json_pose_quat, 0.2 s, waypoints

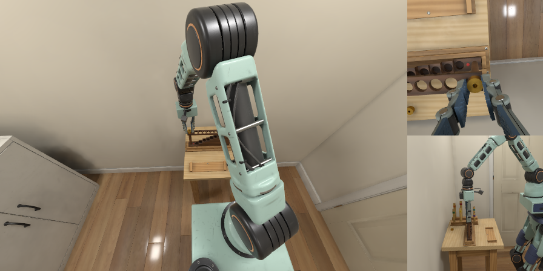R 506 183 178, 1 0 -100, -17 99 0, 23. Base. Camera -4 130 760, 62 -4 -78, -6 -100 0
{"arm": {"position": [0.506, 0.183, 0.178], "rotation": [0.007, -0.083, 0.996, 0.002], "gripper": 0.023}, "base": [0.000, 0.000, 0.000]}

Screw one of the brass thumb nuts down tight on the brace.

{"arm": {"position": [0.506, 0.184, 0.178], "rotation": [0.007, 0.117, 0.993, 0.000], "gripper": 0.017}}
